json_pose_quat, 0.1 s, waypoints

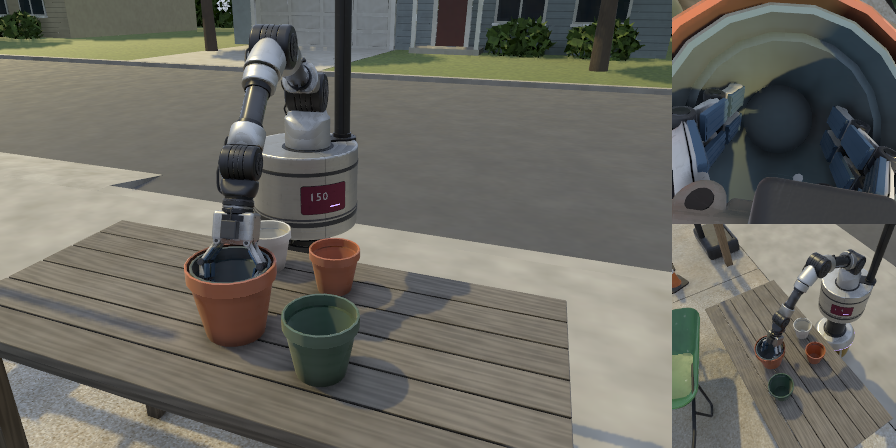R 595 -382 97, 33 -22 -92, -56 -83 0, 94. Camera 1500 -553 626, -84 37 -39, 40 92 0
{"arm": {"position": [0.595, -0.382, 0.097], "rotation": [0.060, 0.937, -0.286, 0.194], "gripper": 0.094}}

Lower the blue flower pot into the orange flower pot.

{"arm": {"position": [0.595, -0.382, 0.098], "rotation": [0.060, 0.935, -0.286, 0.199], "gripper": 0.084}}
